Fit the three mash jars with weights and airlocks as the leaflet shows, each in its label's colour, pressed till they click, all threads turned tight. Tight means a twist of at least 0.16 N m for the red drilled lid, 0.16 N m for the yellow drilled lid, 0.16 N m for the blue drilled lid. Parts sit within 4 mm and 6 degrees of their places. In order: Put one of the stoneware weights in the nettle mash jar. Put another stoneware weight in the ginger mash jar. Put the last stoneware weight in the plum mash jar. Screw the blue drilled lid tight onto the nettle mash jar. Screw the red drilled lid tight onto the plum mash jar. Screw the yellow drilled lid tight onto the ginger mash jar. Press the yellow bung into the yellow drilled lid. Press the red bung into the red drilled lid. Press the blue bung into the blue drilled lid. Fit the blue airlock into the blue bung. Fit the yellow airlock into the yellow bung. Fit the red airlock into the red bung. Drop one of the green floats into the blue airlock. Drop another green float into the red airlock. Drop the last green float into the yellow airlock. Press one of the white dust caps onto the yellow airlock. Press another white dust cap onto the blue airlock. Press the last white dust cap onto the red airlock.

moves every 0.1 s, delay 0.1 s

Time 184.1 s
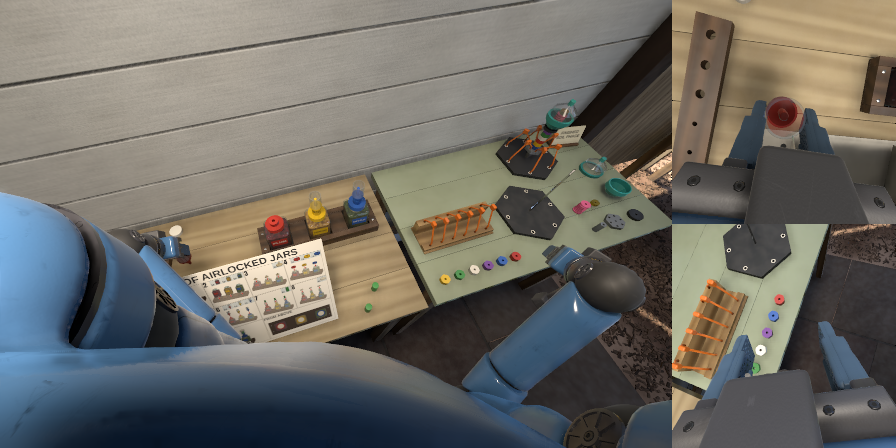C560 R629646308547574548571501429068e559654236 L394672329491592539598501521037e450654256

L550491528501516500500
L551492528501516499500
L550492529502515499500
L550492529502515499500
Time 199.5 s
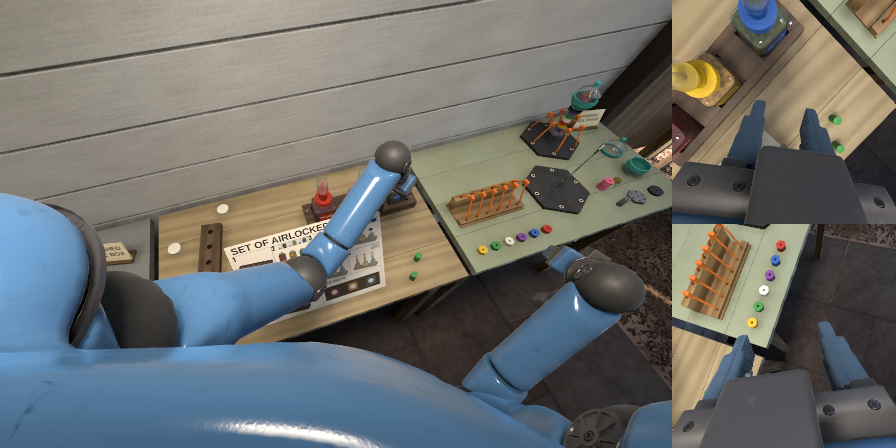C560 R629646308546574548571501429068e558654235 L544665371525592531578500437038e481639295

L509517487501503499500
L511522481501504499500
L516529478501504500500
L522535478501504500500
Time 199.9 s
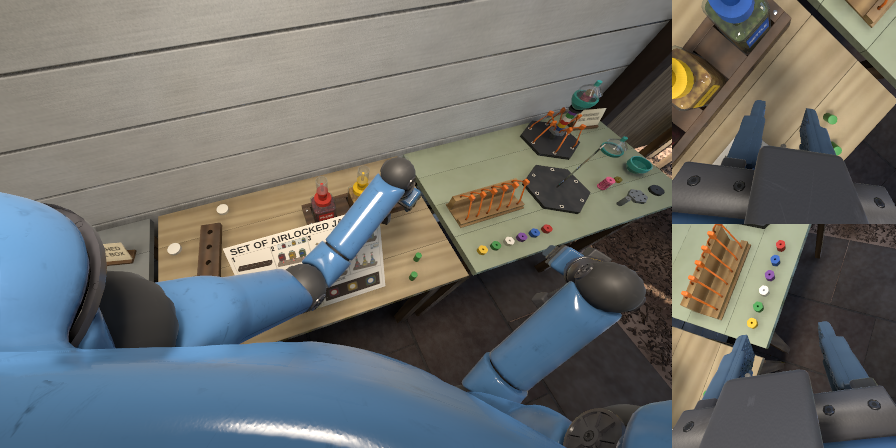C560 R629646308547574548571501429068e560654236 L550673366527591530575500434038e482640292

L524538478500505499500
L524538478500505499500
L523537476501505499500
L521535476501505499500
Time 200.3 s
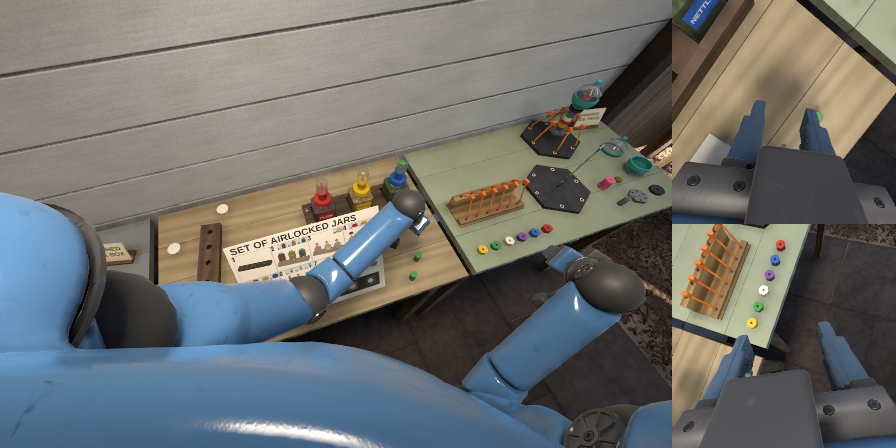C560 R629646308546574548571501429068e558654236 L560690355530591529570500428038e482642286

L519532478501505499500
L517528481501504499500
L513522485500503499500
L510515490500502499500
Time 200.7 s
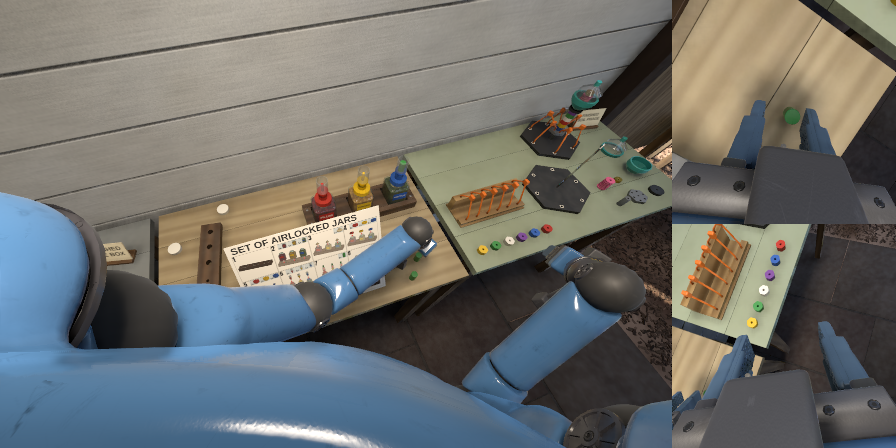C560 R629646308547574548571501429068e559654236 L569704346533590528565501424038e485642283

L505507496
L501502499500501500500
hold
hold
